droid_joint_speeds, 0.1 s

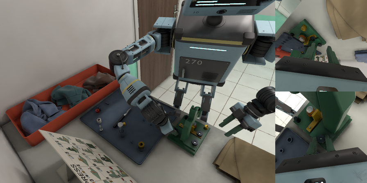R joints 110 33 -106 89 -58 59 -79, 473 -81 51, -30 50 -82, 87 50 -1, 27. L joints 106 57 -91 125 78 -51 4, 454 130 124, 23 -52 -82, 91 41 0, 40. Torso joints 411. Base. Camera 961 -67 701, -71 -29 -64, -34 94 -5

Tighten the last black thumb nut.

[0.00, 0.00, 0.00, 0.00, 0.00, 0.00, 0.00, 1.00, 0.00, 0.00, 0.00, 0.00, 0.00, 0.00, 0.00, 0.64, 0.000, 0.000, 0.000, 0.00]
